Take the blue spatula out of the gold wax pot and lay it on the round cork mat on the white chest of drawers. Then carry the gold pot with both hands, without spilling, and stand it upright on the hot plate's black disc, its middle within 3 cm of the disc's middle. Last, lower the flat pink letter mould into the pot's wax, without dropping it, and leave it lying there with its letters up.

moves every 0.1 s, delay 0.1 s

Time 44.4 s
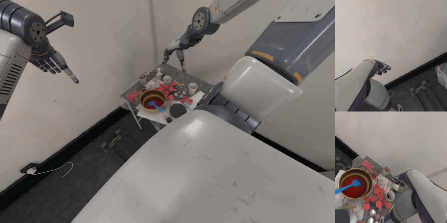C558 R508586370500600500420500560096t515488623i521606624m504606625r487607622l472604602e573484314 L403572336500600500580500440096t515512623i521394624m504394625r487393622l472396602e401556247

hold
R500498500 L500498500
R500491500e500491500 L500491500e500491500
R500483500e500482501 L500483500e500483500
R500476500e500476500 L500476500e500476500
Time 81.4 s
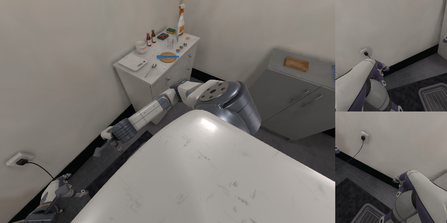C558 R430642288487597479416500553072t515488623i515606624m506544575r490540566l478539559e518602343 L403642245514597522585500447072t515512623i515394623m506457574r490459566l479461559e413594138

B500504500
B500508501
B499515503
B499521505
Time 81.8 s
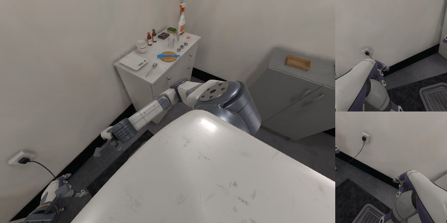C558 R430642287486597478415500553072t515488623i515606624m506544575r490540566l478539559e517602342 L403642244513597522585500447072t515512623i515394623m506457574r490459566l479461559e412594136

B499527506
B499533507
B499538509
B498543510
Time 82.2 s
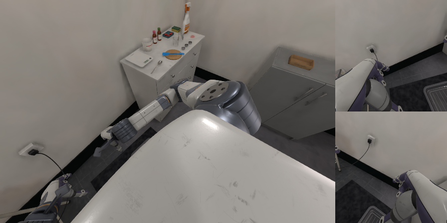C558 R430642287486597478415500553072t515488623i515606624m506544575r490540566l478539559e517602343 L403642245513597522585500447072t515512623i515394623m506457574r490459566l479461559e412594137

B498548511
B500552511
B500556513
B500560514
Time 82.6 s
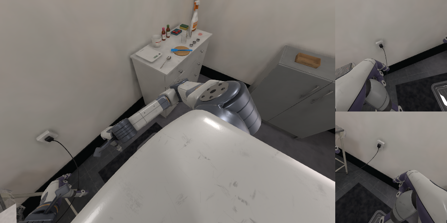C558 R430642288486597479415500553072t515488623i515606624m506544575r490540566l478539559e518602343 L403642245514597522585500447072t515512623i515394623m506457574r490459566l479461559e412594137

B501564514
B501567514
B502569515
B503571516
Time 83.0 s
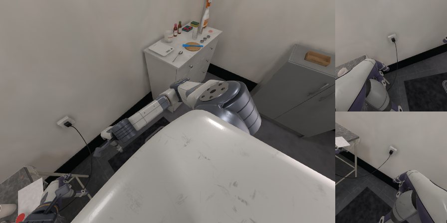C558 R430642288486597479415500553072t515488623i515606624m506544575r490540566l478539559e517602343 L403642245514597522585500447072t515512623i515394623m506457574r490459566l479461559e412594137

B504573517
B505574517
B506575517
B507573516
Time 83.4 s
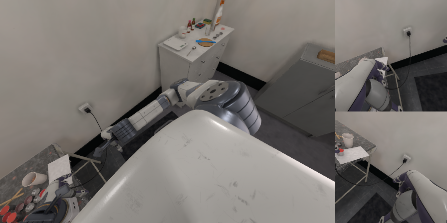C558 R430642288486597479415500553072t515488623i515606624m506544575r490540566l478539559e518602343 L403642245514597522585500447072t515512623i515394623m506457574r490459566l479461559e412594137

B508572516
B508571516
B509571516
B510569515
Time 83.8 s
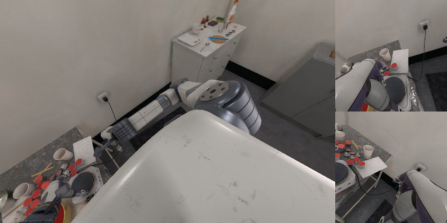C558 R430642288486597479416500553072t515488623i515606624m506544575r490540566l478539559e517602343 L403642245514597522585500447072t515512623i515394623m506457574r490459566l479461559e412594137

B510567515
B511563514
B511559514
B510555513
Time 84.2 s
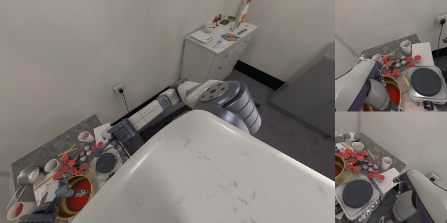C558 R430642288487597479415500553072t515488623i515606624m506544575r490540566l478539559e518602343 L403642245514597522585500447072t515512623i515394623m506457574r490459566l479461559e413594137

B510551512
B510545510
B509540509
B507535508
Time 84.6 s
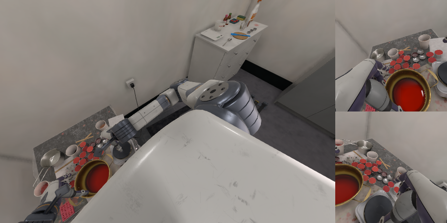C558 R430642288487597479416500553072t515488623i515606624m506544575r490540566l478539559e518602343 L403642245514597522585500447072t515512623i515394623m506457574r490459566l479461559e413594138

B507530507
B506525506
B504519504
B504513503
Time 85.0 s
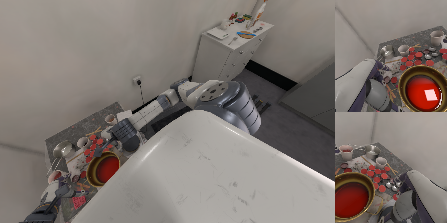C558 R430642288487597479416500553072t515488623i515606624m506544575r490540566l478539559e518602343 L403642245514597522585500447072t515512623i515394623m506457574r490459566l479461559e413594138

B502507502
hold
hold
hold
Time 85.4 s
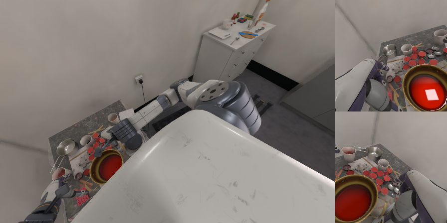C558 R430642288486597479415500553072t515488623i515606624m506544575r490540566l478539559e517602343 L403642245514597522585500447072t515512623i515394623m506457574r490459566l479461559e412594137

hold
hold
hold
hold
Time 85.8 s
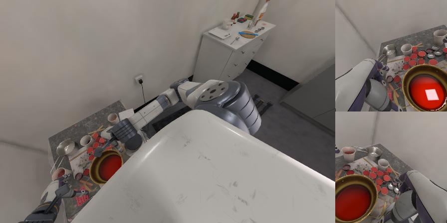C558 R430642288486597479415500553072t515488623i515606624m506544575r490540566l478539559e518602343 L403642245514597522585500447072t515512623i515394623m506457574r490459566l479461559e412594137

hold
hold
hold
hold
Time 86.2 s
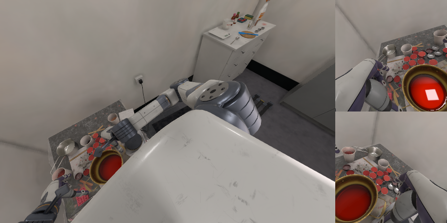C558 R430642288486597479415500553072t515488623i515606624m506544575r490540566l478539559e518602343 L403642245514597522585500447072t515512623i515394623m506457574r490459566l479461559e412594137

hold
hold
hold
hold
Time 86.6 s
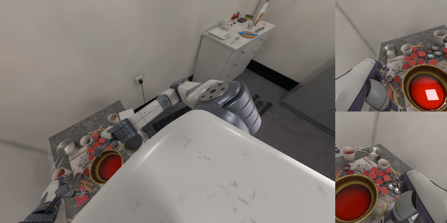C558 R430642288486597479415500553072t515488623i515606624m506544575r490540566l478539559e518602343 L403642245514597522585500447072t515512623i515394623m506457574r490459566l479461559e412594137

hold
hold
hold
hold
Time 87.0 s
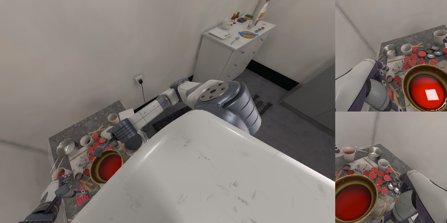C558 R430642288486597479415500553072t515488623i515606624m506544575r490540566l478539559e518602343 L403642245514597522585500447072t515512623i515394623m506457574r490459566l479461559e412594137

hold
hold
hold
hold
